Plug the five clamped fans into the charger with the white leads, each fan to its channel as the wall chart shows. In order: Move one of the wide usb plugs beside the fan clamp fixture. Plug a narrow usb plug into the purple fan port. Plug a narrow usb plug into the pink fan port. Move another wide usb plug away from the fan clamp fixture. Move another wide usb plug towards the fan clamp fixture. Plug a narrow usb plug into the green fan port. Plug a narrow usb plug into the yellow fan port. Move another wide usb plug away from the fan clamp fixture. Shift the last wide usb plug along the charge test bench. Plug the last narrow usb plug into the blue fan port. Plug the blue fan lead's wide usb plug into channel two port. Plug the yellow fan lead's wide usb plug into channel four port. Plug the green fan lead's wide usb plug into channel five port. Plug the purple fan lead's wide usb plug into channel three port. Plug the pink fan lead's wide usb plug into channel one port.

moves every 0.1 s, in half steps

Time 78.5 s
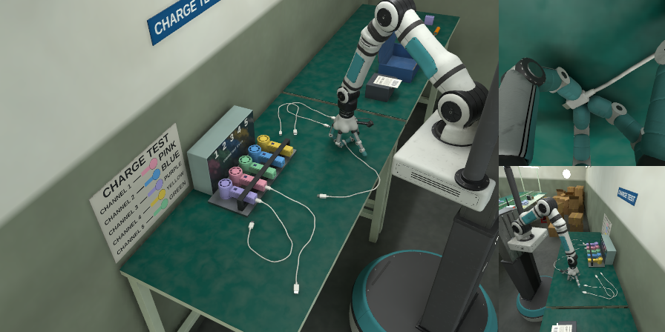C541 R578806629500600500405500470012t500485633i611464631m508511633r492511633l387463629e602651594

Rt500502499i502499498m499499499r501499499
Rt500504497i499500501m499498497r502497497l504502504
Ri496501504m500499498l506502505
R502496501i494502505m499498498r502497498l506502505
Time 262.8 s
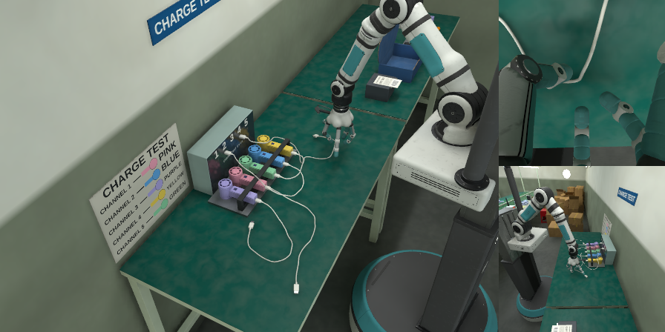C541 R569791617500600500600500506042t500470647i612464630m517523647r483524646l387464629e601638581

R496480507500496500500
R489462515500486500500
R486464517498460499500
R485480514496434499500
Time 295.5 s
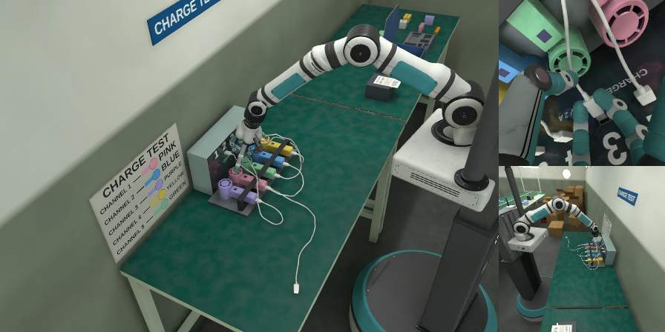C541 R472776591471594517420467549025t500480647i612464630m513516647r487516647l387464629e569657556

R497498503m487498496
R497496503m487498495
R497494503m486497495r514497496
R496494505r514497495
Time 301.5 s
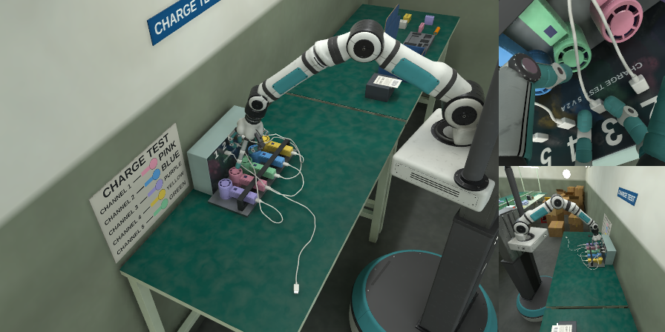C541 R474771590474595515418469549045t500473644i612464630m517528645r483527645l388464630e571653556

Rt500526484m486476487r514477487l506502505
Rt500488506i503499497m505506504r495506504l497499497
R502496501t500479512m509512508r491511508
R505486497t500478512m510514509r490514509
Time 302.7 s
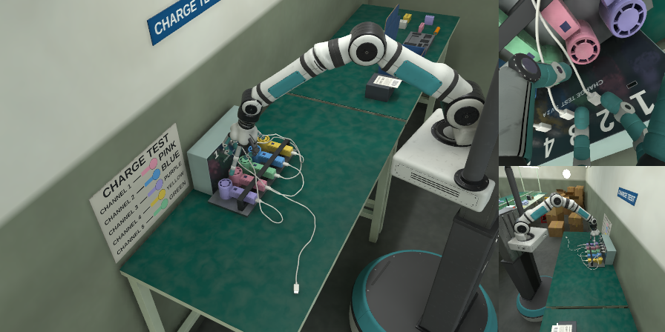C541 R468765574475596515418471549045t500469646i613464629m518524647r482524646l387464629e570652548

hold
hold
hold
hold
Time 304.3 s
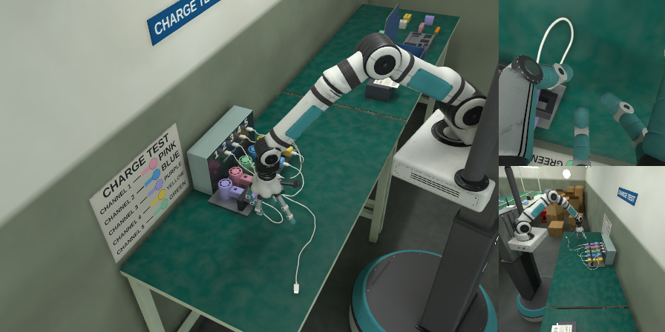C541 R492778514494599508414499449042t500471647i613463629m517524646r483523646l387463629e572649521

R549522383502436488500
R550522382502436488500
R552524382502436488500
R549524383501436490500
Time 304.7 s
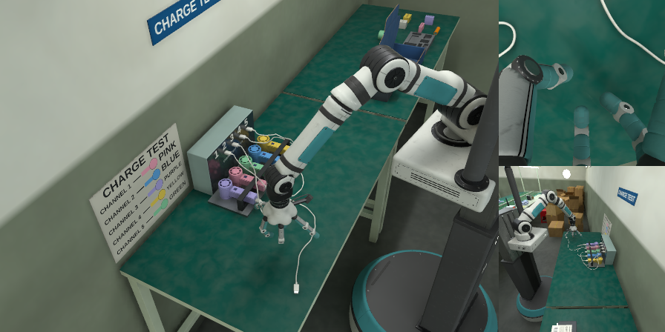C541 R502783488499600509448507415042t500471647i613463629m517524646r483523646l387463629e574652508

R547522391501440492500
R544522401500448494500
R537524417499462496500
R530528432499476497500
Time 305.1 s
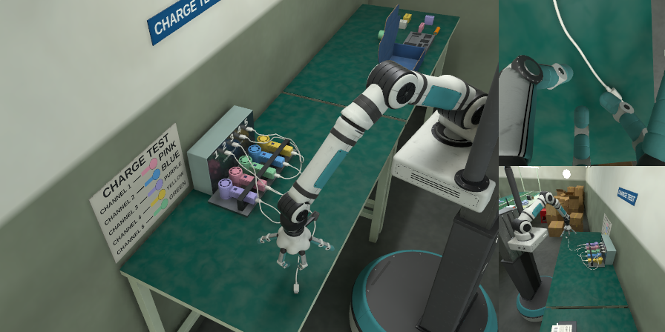C541 R511789467501599510484510402042t500471647i613463629m517524646r483523646l387463629e576656497

R522528450499488497500
R515524465
R509514484
hold
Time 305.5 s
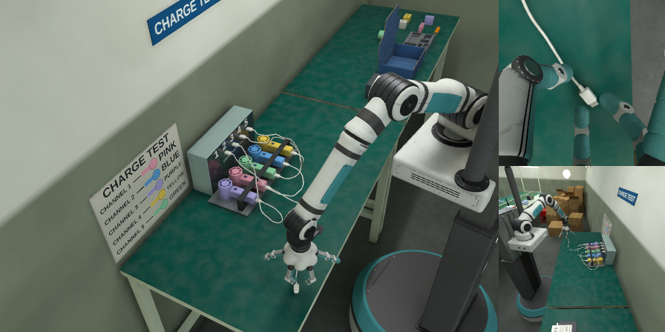C541 R514794459502599510489510401042t500471647i613463629m517524646r483523646l387463629e576661492

hold
R502498501499500502500
hold
hold
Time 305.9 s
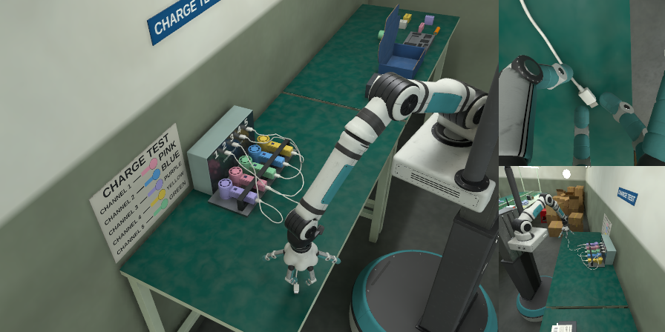C541 R514794459501600510489510401042t500471647i613463629m517524646r483523646l387463629e576660492

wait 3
R499496502
hold
R501498503
hold
hold
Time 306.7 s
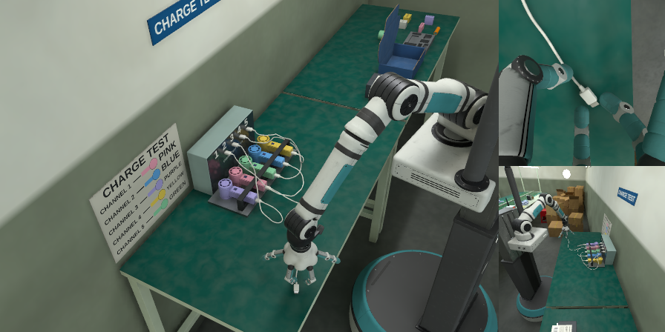C541 R514794459501600510489510401042t500471647i613463629m517524646r483523646l387463629e576660492

R492514504
R484528505500498500500
R486530506
R493522502
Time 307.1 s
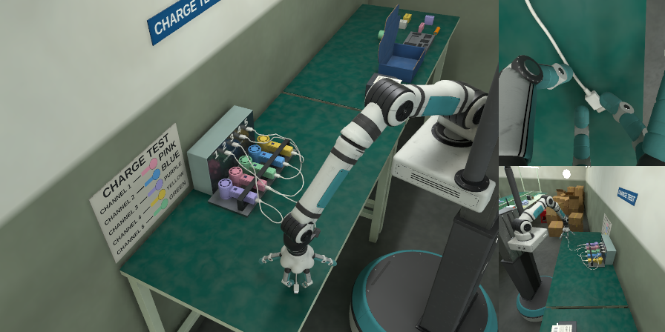C541 R511799460501600510490510401042t500471647i613463629m517524646r483523646l387463629e574665492

R499520502
R502518501t500502500m500499500r501499500
R501512503t500505500m498496500r503497500
Rt500505500
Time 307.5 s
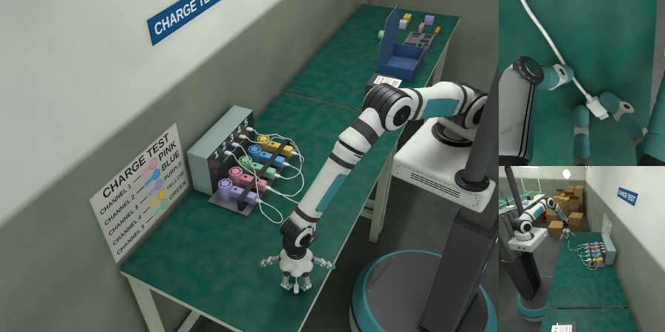C541 R511802459501600509490509401039t500473647i613463629m517522646r484522646l387463629e573668491

R503504503t500505500m497497501r503497501
Rm497497501r503497501
Rt500501500m499500500r501500500
Rt500503498i498501502m498499498r502498498l502501502
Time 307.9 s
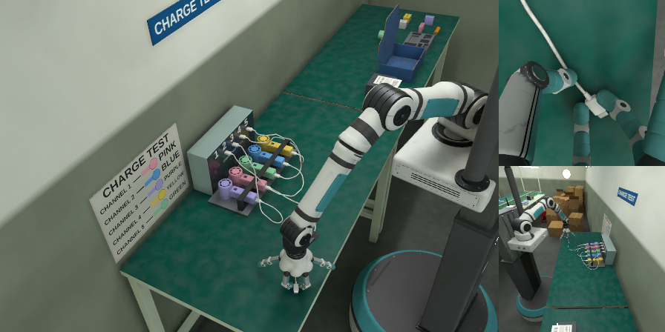C541 R511802459501600509490509401031t500478647i613463629m515519647r485519647l387463629e573667491

Rt500504498i494502505m497498498r502498498l504501504
R505502506t500505498m496497498r503496498l506502505
R505498504i494502505l506502505
R503496503i494502505m497498499r503498499l506502505
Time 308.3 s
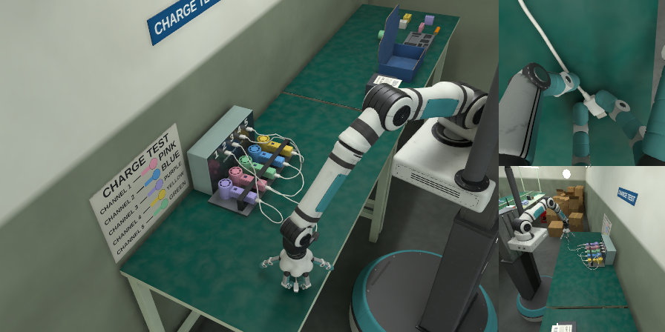C541 R511803460501600509490509401025t500483645i607465634m514517645r485517645l393465634e573667491

R502492501i494502505l506502505
R502490501i494502504l506502504
R502486501i494502504l506502504
R502482501i495502503l506502504
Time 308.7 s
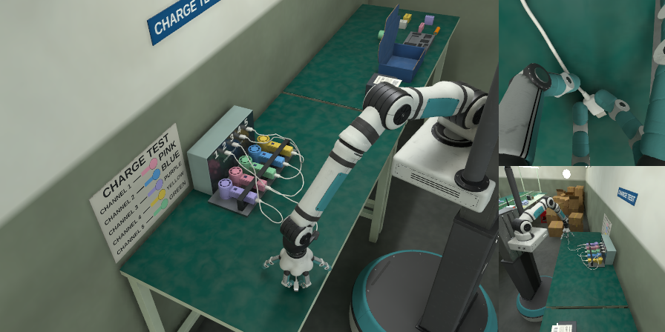C541 R511801460501600510490510401025t500483644i600468639m514517645r485517645l400467639e573666491

R502478501i495502503l506502504
R502476501i496501502l505502503
R502472501i496501502
R502474501l502501501
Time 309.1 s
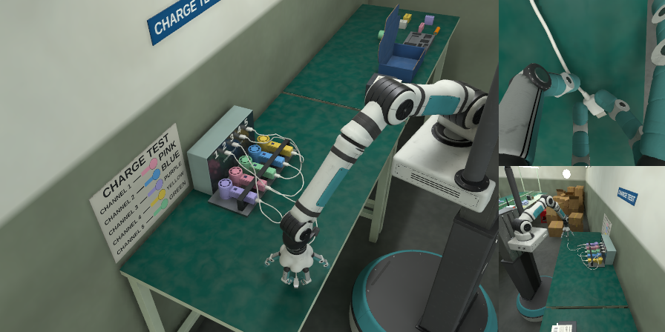C541 R511796460501600510490510401025t500483644i595469642m514517645r485517645l406469643e574663492

R502482501
hold
hold
hold
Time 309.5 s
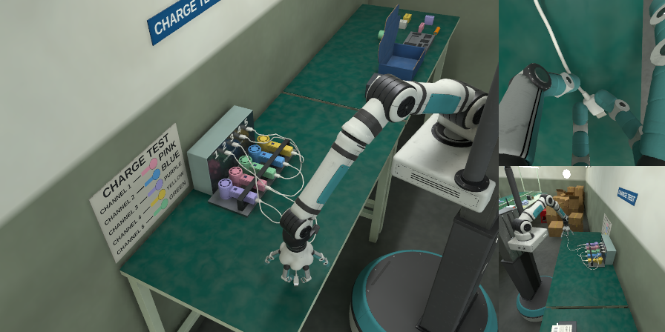C541 R511794460501600510490510401025t500483644i593470643m514517645r485516645l406470643e575662492

R496478507500508500500
R488462513499518502500
R469462530497540503500
R453474544496562505500
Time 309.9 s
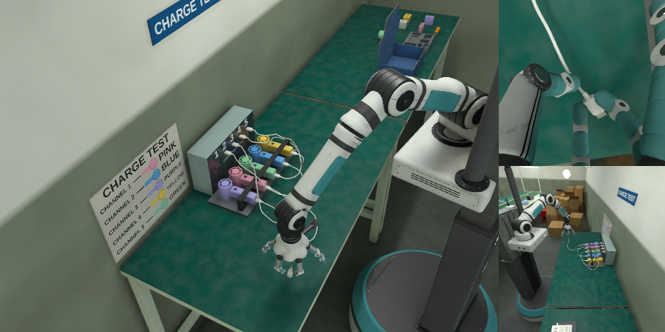C541 R506788464501600508469508405025t500483644i593470643m514517645r485516645l406470643e575659495

R439480554496576507500
R436482555496580507500
R436480557494582506500
R438480558494582506500
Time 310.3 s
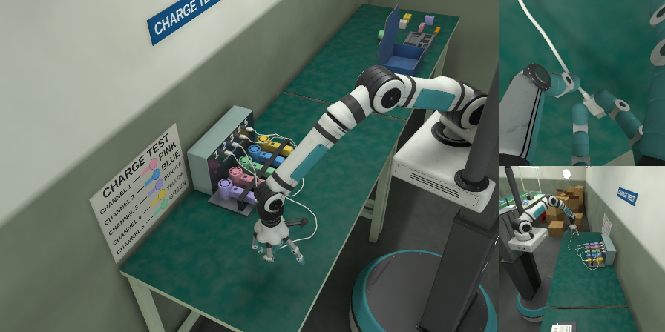C541 R492784476500600504420503439025t500483644i593470643m514517645r485516645l406470643e570661503

R441480561494582505500
R448484563494580505500
R454484567495580503500
R459486571496582501500
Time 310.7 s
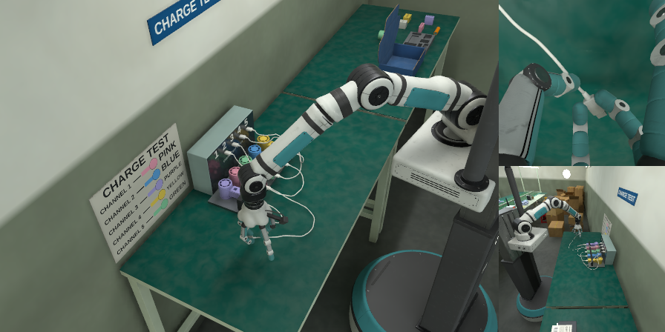C541 R481781489500600500400500495025t500483644i593470643m514517645r485516645l406470643e566664511

R466488575496582501500
R471492579496582499500
R478492581497582497500
R484494585497582497500
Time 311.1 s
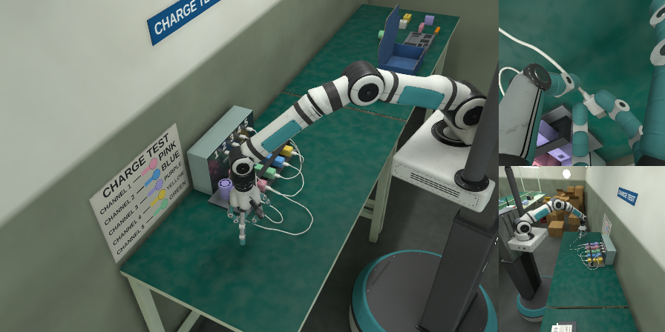C541 R474780506501600498416502554025t500483644i593470643m514517645r485517645l406470643e563667520

R487494586497582497500
R489496587497580495500
R490498579497572495500
R492500567497560497500
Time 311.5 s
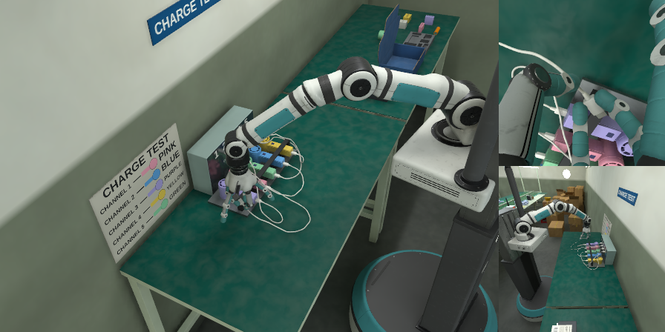C541 R471780524502600494457506590025t500483644i593470643m514517645r485517645l406470643e561669530

R494504551499542497500
R496514539499526497500
R497520529500512500500
R498520520
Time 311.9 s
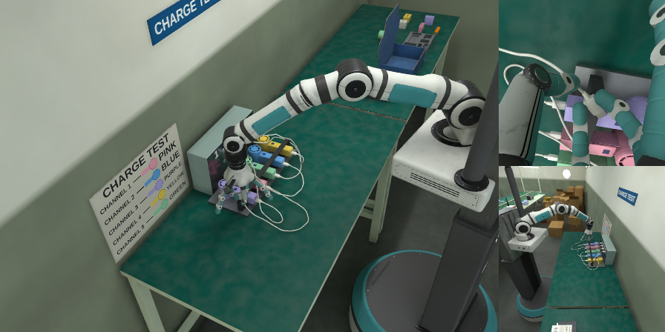C541 R470784532502600493474507596025t500483644i593470643m514517645r485517645l406470643e559672534

R501512511
hold
R502496501
hold
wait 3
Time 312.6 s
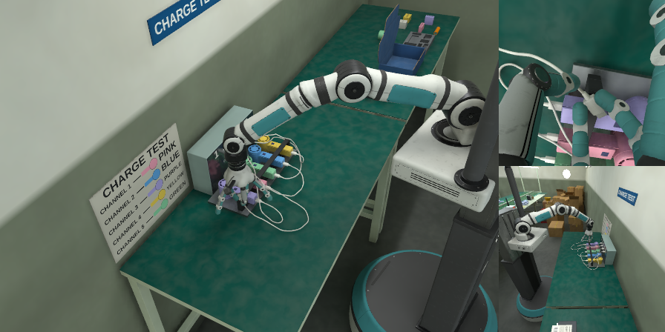C541 R470785532502600493473507596025t500483644i593470643m514517645r485517645l406470643e559674535

R505496497
hold
hold
R502498501
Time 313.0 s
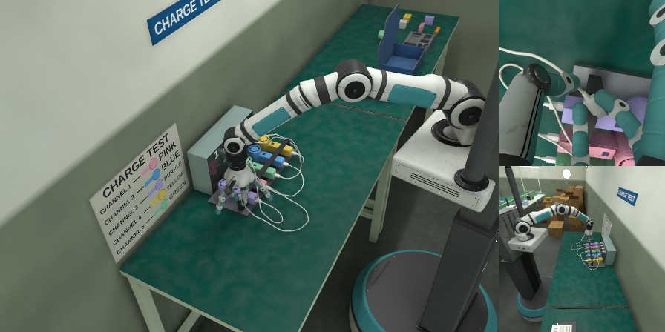C541 R470785532502600493473507596025t500483644i593470643m514517645r485517645l406470643e559673535

hold
R502500501
R501506503
R503508503
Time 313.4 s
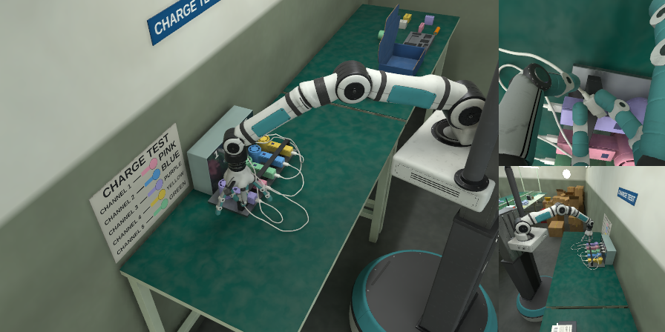C541 R470786532502600493473507596025t500483644i593470643m514517645r485517645l406470643e559674535

R503506503
R504504501
R504506499
R504506499
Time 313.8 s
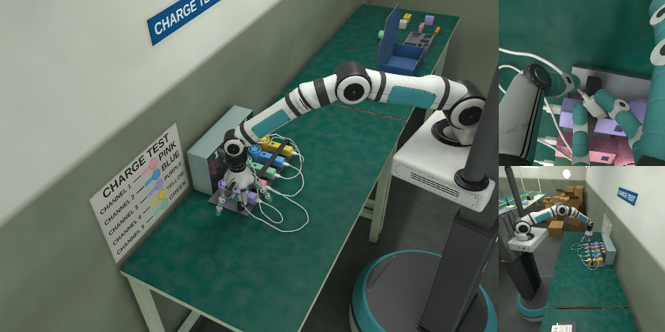C541 R470787532502600494473507596024t500483644i593470643m514516645r486516645l406470643e559675535

R502506501
hold
Rm497500500
R504498499r503500500
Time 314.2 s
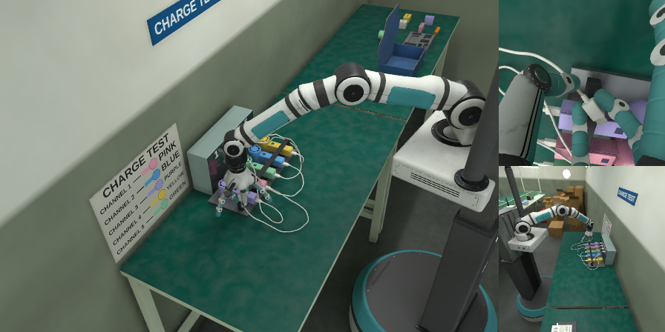C541 R470788532502600494473507596023t500483644i593470643m514516645r486515645l406470643e558676535

R504494499
R504490501t500501500
R504484501
R502480501m497499499r504499499
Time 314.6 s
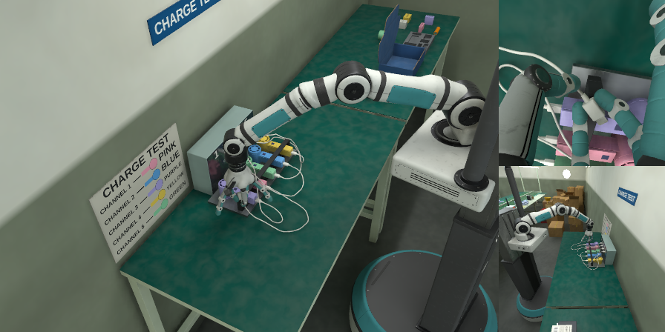C541 R470786533502600493473507596023t500484644i593470643m514516645r485516646l406470643e559674535

R503476499t500494502i518494487m498502501r502502501l482494488
R503480499
Rt500495502i515495489m497502501r503502501
Ri507498495l493498494
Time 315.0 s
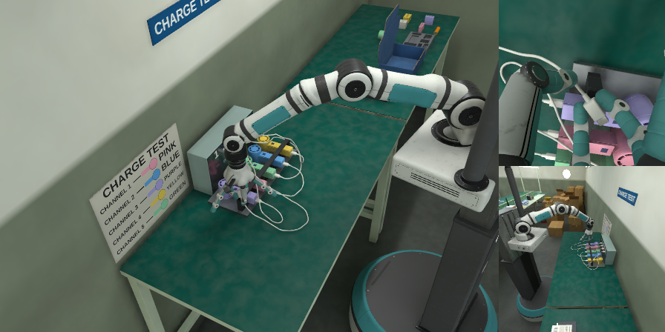C541 R470783532502600493473507596030t500478646i610464631m515518647r485519647l390464631e559673535

Ri503499497m496500500r504500500
hold
Rm495499499r504499499
Rr505498498
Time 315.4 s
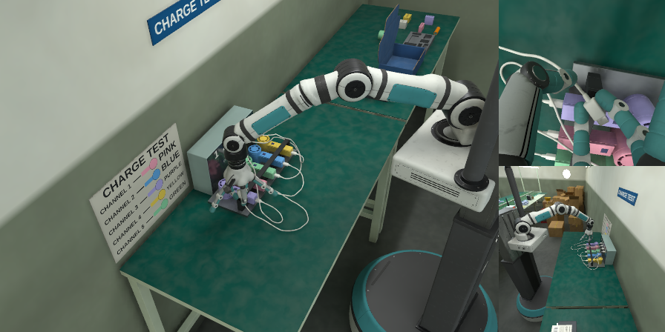C541 R470783532502600493473507596030t500478647i612463629m514519648r486519648l387464629e559673535

R504494501m497498499r504497498
R504488501t500505498i500500501m495495497r505494497l501500501
R502482501t500510495i498501502m492491494r508490494l504501503
R502480501t500515492i494502505m489487492r511487492l506502505
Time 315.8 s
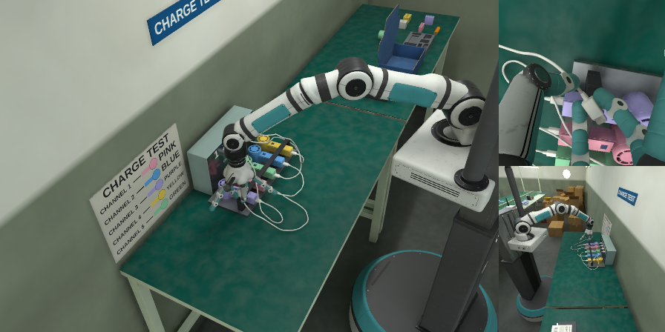C541 R470781532502600493473507596019t500485643i611464630m514513646r486513646l390464632e560672535

R502484501t500511494i494502505m490490493l506502505
R504490499t500505497i494502505r510494495l506502505
Rt500489506i504499497m500505502r500505502l495498495
Rt500487508i506498495m500507503r500507503
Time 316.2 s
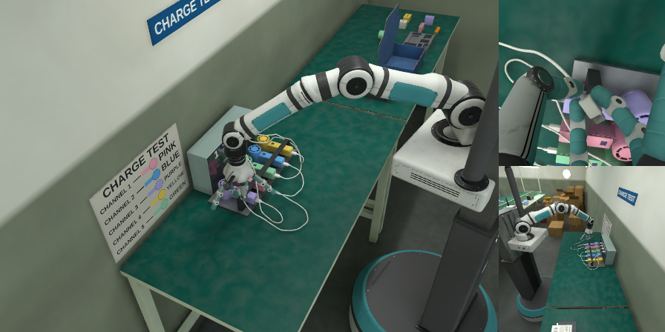C541 R470780532502600493473507596018t500486643i608465633m515511645r486511646l392465633e560670535

R502498501t500486508m499507503r501507503
Rt500497502m497506502r503506501
Rt500502499m495504501r504504500
Rm495503500r505502499
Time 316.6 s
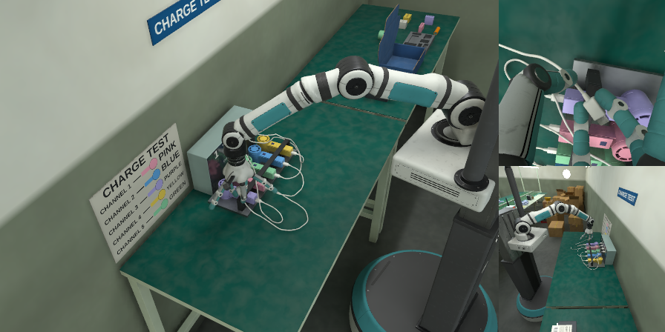C541 R470780532502600493473507596029t500479647i612464629m514518649r486519648l388463629e560671535

Rm495501499
Rm494500498r506499498
Rm494499498r506498498
Rm494498497r507497497
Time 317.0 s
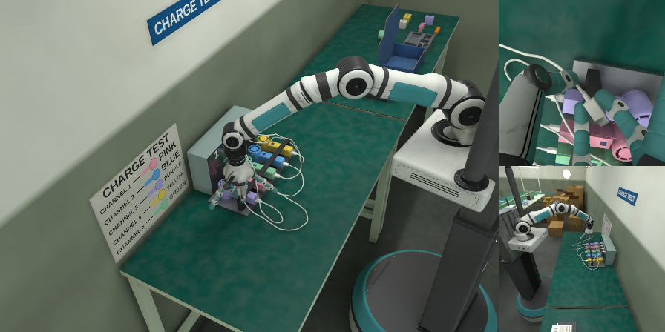C541 R470780532502600493473507596029t500480647i613464629m514519648r486519648l387463629e560671535

Rm493498497r507497497
R503496505503494503500m493498497r508496497
R502492513506488506500m492498497r508496497
R502486526515476513500m492497497
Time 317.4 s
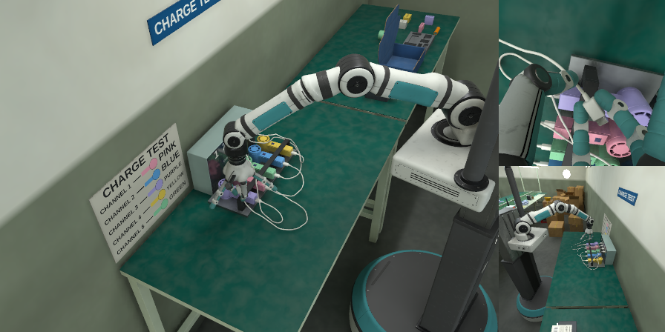C541 R469779535499600497467503594027t500480647i613464629m514518647r486517647l387463629e561669535

R500484540521462519500r509496497
R499480550526452523500m491497497
R499478556531446522500r510497497
R496478558529446520500r510497496
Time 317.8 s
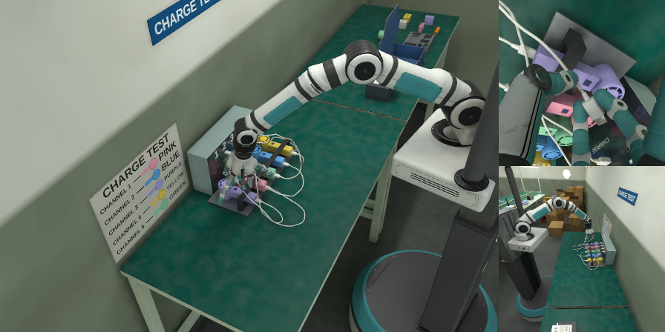C541 R468775546481597513437478575025t500480647i613464629m514516647r486516647l387463629e565659535

R492484558527448519500m490497497
R488490557522458515500m489497496r511498496
R486498550515470511500r511498496
R480506544509482505500
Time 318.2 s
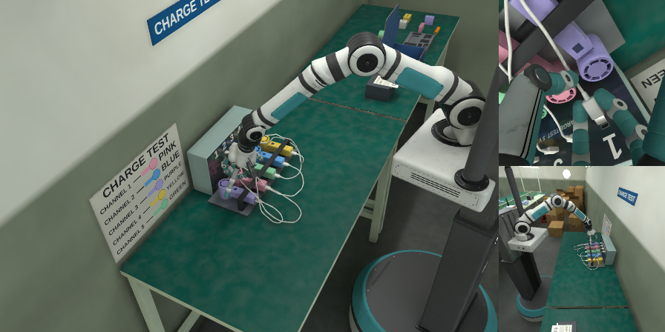C541 R465774558468593519422463550025t500480647i613463629m514516647r487515647l387463629e567655539

R477512541506492502500m488497496
R477510533r512499496
R484508524m488497495r512499495
R488504519m487497495
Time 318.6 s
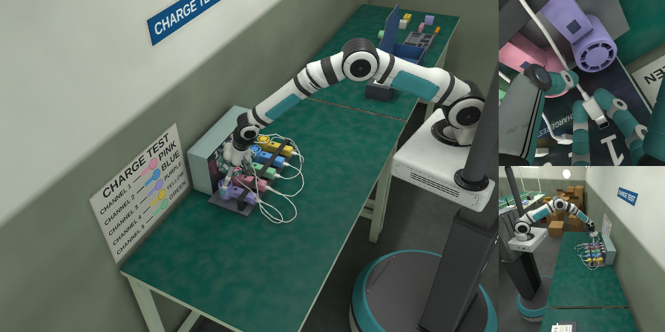C541 R460777564467592520421462548024t500480647i613463629m513516647r487515647l387463629e565661542

R490502518
R494498513r513499496
R501498504499500502500m486498495
R502496501r514499496
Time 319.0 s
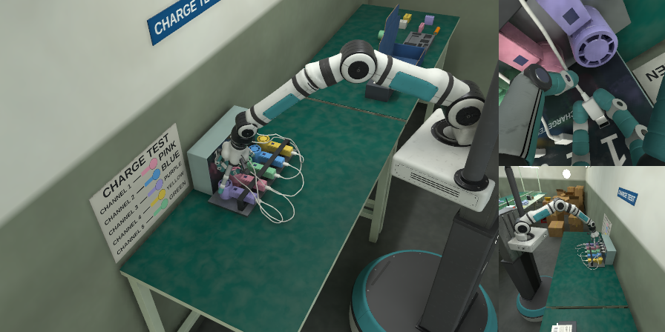C541 R458777566467592520422461548025t500480647i613463629m513516647r486516647l387463629e564663543

hold
Rm486498494r515499495
Rm485498494
R501498503500502500500
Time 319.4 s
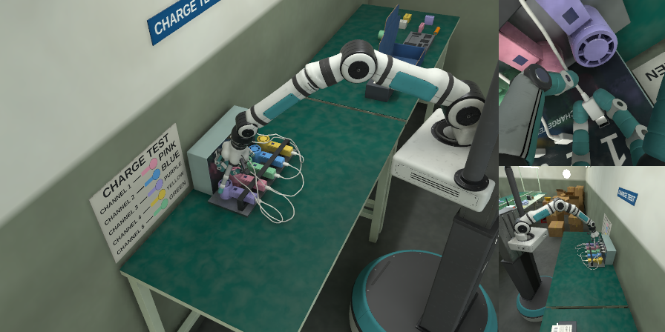C541 R458777566467592520422461549025t500480647i613463629m513516647r487516647l387463629e564663543

R499500504r516499495
R496500505499502502500m484498494
R496500507499502502500
R498500508499504502500r517499495
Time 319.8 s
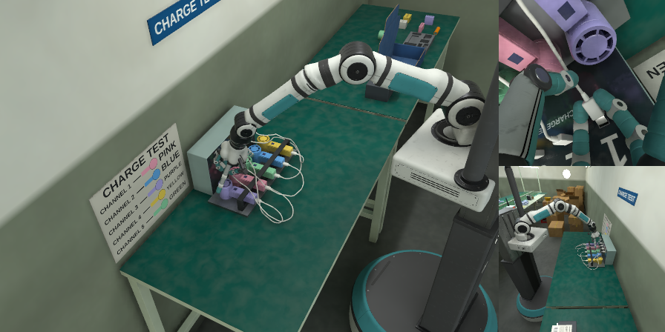C541 R457778567466592520423461550025t500480647i613463629m513516647r487516647l387463629e563664544

R498502508
R498500506m483498494r518498494
R498498506
R497496503
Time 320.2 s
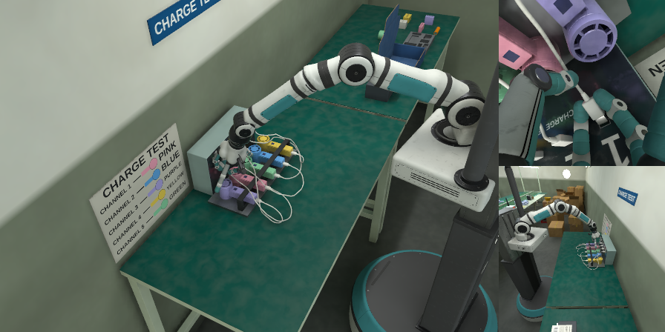C541 R456778569466592520423461551025t500480647i613463629m513516647r487516647l387463629e563665544

R497496503
R497494503m482497494r519498493
R497490503r519498493
Rm481498494r519498493
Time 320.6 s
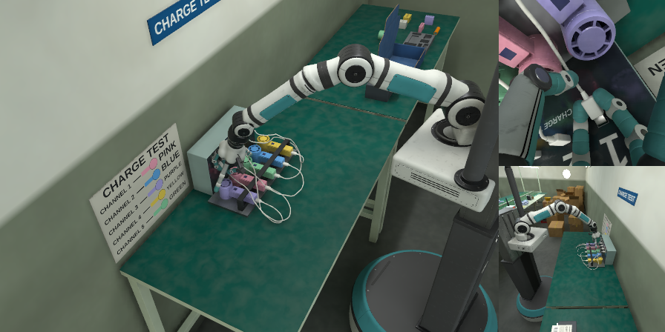C541 R455778569467592520423461551023t500480647i613463629m513515647r487515647l387463629e562666545

hold
R499492502m481499493r520499493
hold
Rm481500493
R499490502r521500493
R502488501m480500493r521500492
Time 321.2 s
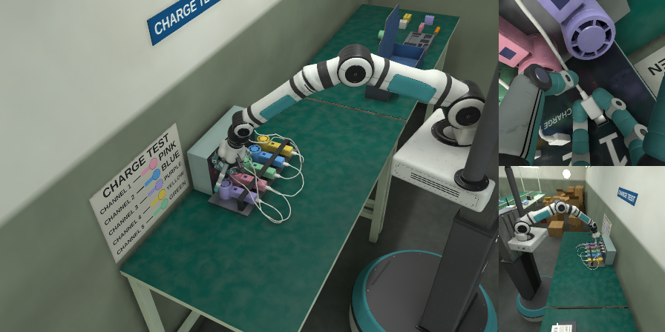C541 R455778569467592520423461551023t500480647i613463629m513514647r487515647l387463629e562666545

R504488501498500499500m480501493
R502486501r522500492
R502486501m480501492
R503486499r522500492
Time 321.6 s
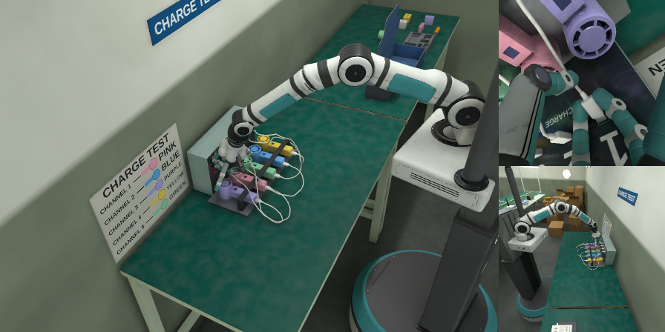C541 R456778569468593519423462551023t500480647i613463629m513515647r487515647l387463629e563666545

R502484501m479501492
R502484501502498501500
R502484501m479502492r523501491
R500484500m478502492
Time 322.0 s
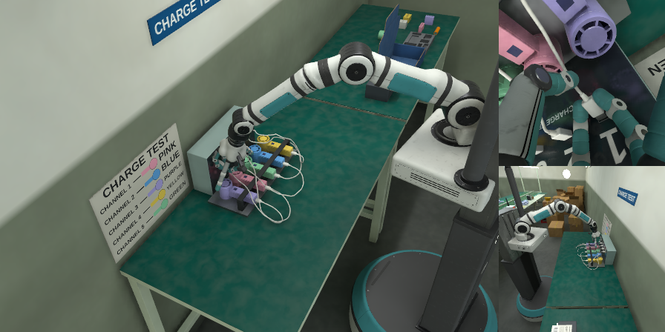C541 R456776569468593519422463550023t500481647i613463629m513515646r487515647l387463629e563665545

R499484502499500502500
R499484502499498502500r523501491
R499482502t500499500r524501491
R499482502m477502492
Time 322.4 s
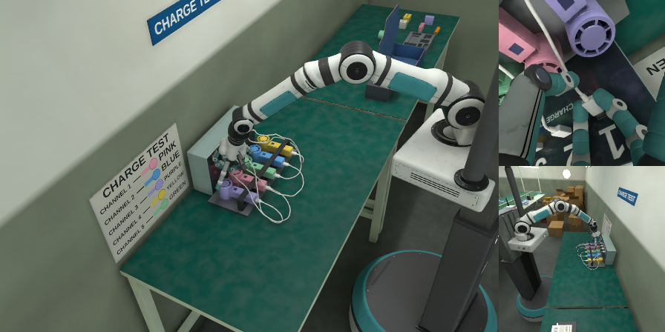C541 R456775568468593519422463550023t500481646i613463629m513515646r487515646l387463629e563664545

R499482502500500500500
R497484503m476502493
Rt500498501r525502491
R494488505
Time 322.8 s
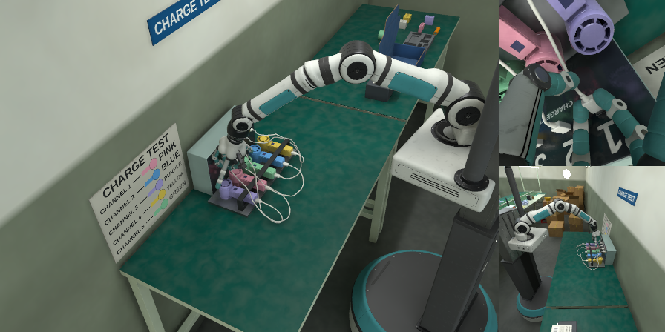C541 R456774568470594518421465550023t500481646i613463629m513515647r487515646l387463629e563664545

Rm475502492
Rt500498501
Rt500499501
Rm475503491
Rm474503491r526502491
